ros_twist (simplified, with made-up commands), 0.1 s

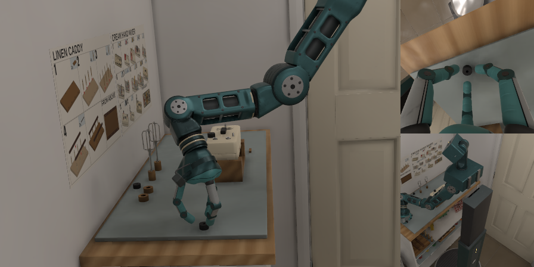R 473 195 43, 0 0 -100, 63 -77 0, 37, tips 0 -27 152, 23 13 152, -23 13 152. Base. Camera 311 1291 527, 13 -96 -25, -99 -12 -8

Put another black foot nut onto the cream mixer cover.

twist: {linear: {x: 0.002, y: 0.001, z: -0.060}, angular: {x: 0.00, y: 0.00, z: 0.00}}
gripper: {position: 0.031}
thumb: {thumb_x: 0.000, thumb_y: 0.020, thumb_z: 0.000}
index: {index_x: -0.026, index_y: -0.017, index_z: -0.001}
middle: {middle_x: 0.020, middle_y: -0.010, middle_z: 0.000}
cmd_vel: {linear: {x: 0.000, y: 0.000}, angular: {z: 0.00}}
